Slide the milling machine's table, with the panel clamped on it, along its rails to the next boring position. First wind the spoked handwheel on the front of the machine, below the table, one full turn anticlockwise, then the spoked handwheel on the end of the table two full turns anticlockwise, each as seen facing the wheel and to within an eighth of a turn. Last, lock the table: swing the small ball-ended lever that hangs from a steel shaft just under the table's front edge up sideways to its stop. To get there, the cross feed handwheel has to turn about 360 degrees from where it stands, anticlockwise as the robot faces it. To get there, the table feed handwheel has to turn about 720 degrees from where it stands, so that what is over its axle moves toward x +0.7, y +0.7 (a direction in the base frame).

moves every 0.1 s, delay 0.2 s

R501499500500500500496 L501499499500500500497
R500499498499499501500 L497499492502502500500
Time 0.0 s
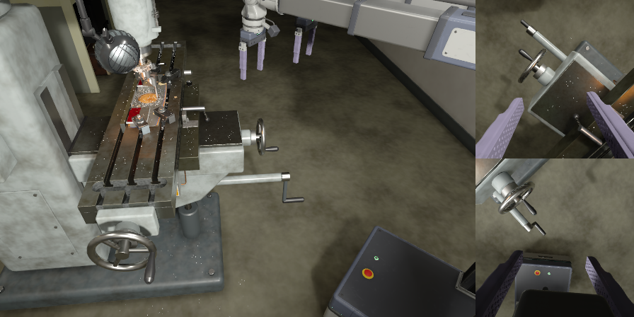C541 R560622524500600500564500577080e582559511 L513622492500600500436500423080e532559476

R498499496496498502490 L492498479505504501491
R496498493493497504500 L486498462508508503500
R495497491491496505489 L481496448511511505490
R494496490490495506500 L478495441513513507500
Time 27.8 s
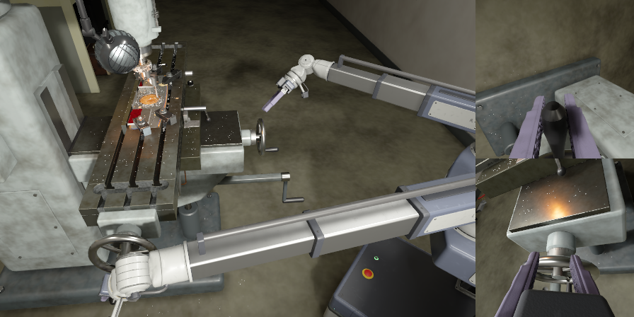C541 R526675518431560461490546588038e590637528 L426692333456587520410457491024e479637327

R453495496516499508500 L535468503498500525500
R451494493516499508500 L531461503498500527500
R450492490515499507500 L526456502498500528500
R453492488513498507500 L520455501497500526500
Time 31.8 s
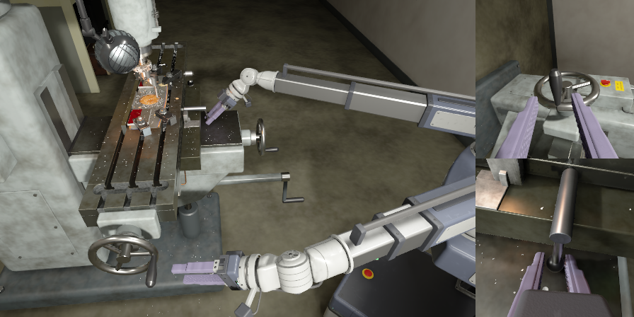C541 R470682509431572487482500598021e536637508 L470659332407534516465406496042e551637331

hold
R501499501501500500500
R500499505503499501500
R500498509506497501500
R499498514510496502500
R499497517514495503500 L501498501
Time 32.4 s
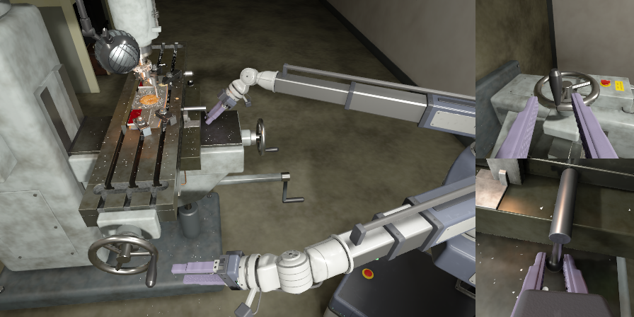C541 R470682510431572488480497598021e536637508 L470659331407534516465406496042e552637331

R499496518516494504500
R499495518517493504500
R500494517517493504500
R500493516517493504500
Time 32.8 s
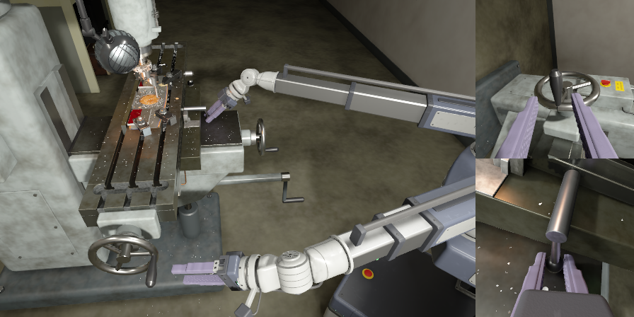C541 R469682513430571495473480594021e537637507 L470659331407534516465406496042e552637331

R500492515517492504500
R500491514517492504500
R500491513517492504500
R501490512517491504500
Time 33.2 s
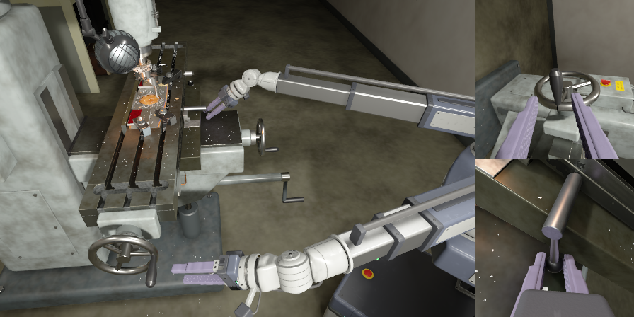C541 R469680517426568503465458584021e538637506 L470659332407534516465406496042e552637331

R501490511516490504500
R501489510515489504500
R501488509514488504500
R501489508513488504500
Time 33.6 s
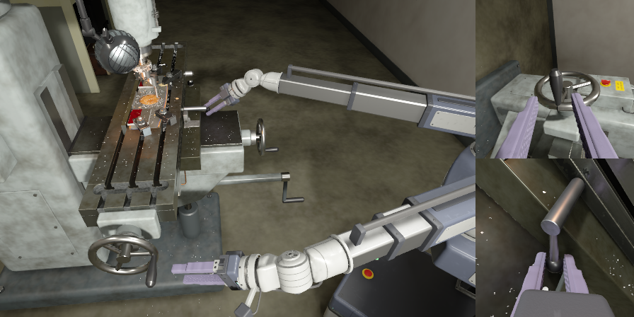C541 R468677520423563508458439567022e540637506 L470659332407534516465406496042e552637331

R501490507512491504500
R501492506509495503500
R501494505
hold
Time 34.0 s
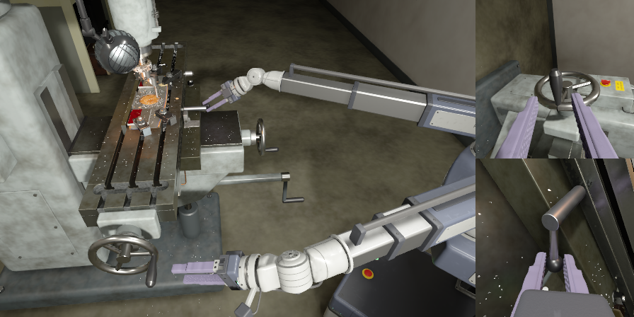C541 R468673522418557507452426548021e543637508 L470659332407534516465406496042e552637331

hold
R501497503501500501500
R501496504502500501500
R501496504502500501500
R501495504502500501500
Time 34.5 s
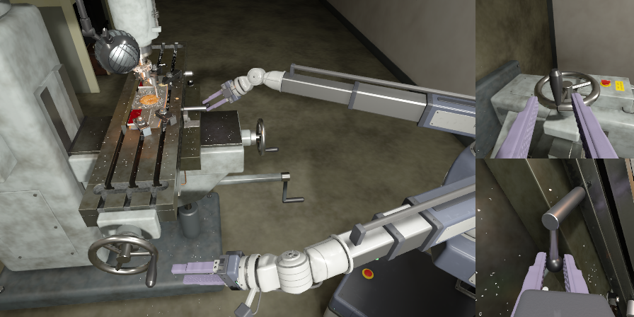C541 R468673522418557507452425546021e543637508 L470659332407534516465406496042e552637331

R501495504503500502500
R501494504504499502500
R501493504
R502498500500500500500
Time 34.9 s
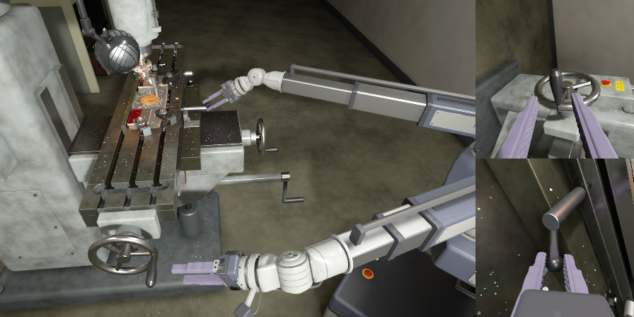C541 R468673522418557508452424545021e543637508 L470659332407534516465406496042e552637331

hold
hold
hold
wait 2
R501498500500500500500
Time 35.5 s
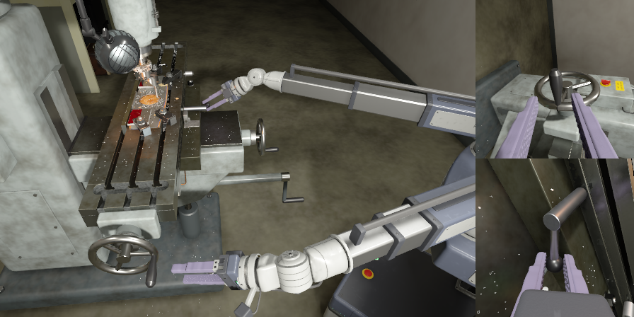C541 R468673522418557508452424544021e543637508 L470659332407534516465406496042e552637331

hold
hold
hold
hold
R501498500500500500517
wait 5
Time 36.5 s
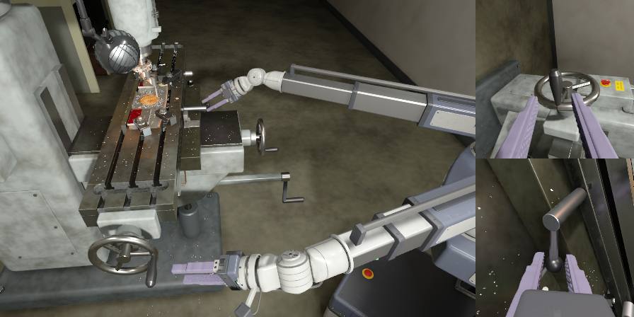C541 R468673522418557508452424544031e543637507 L470659331407534516465406496042e552637331

R505498505
R513498514
R524498525
R533498536499500500500
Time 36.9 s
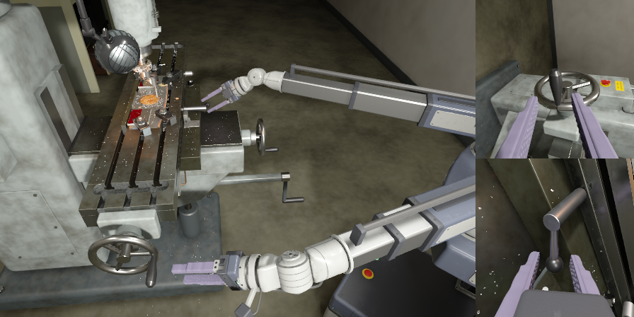C541 R468673523418557508452424543038e543637508 L470659331407534516465406496042e552637331

R536498538
R532499534
R522499523
R510499511
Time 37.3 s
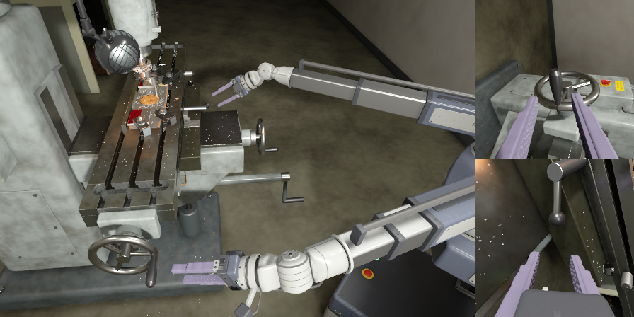C541 R480673535418556508452424544038e554637519 L470659332407534516465406496042e552637331

R503499503
hold
hold
hold
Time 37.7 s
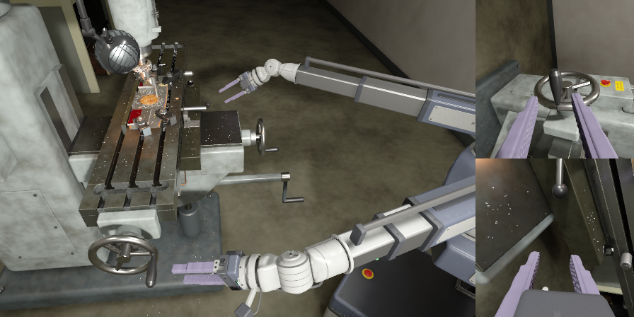C541 R485673541418556508452424544038e558637524 L470659331407534516465406496042e552637331

hold
R501498500
hold
hold
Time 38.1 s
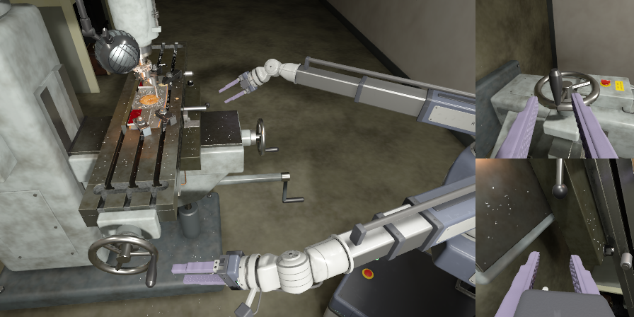C541 R485673541418557508452424544038e558637524 L470659332407534516465406496042e552637331

hold
hold
hold
hold
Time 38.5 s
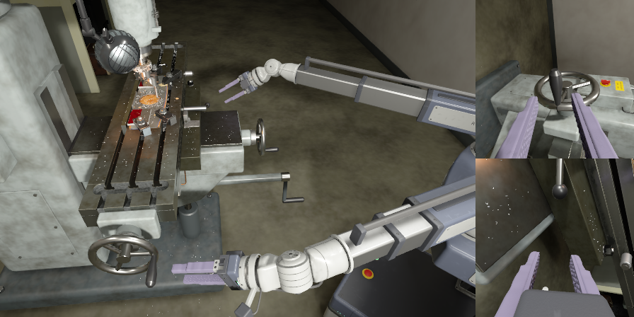C541 R485673541418556508452424544038e558637523 L470659332407534516465406496042e552637331

done
